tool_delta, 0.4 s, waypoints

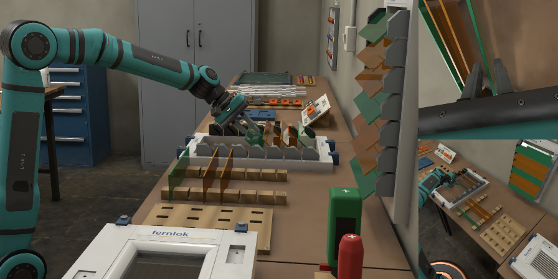R 135 409 1611, 70 70 -11, -70 71 10, 20. Base. Camera 483, 0 26 97, 100 1 0

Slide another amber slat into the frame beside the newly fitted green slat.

R506499460 B500500500
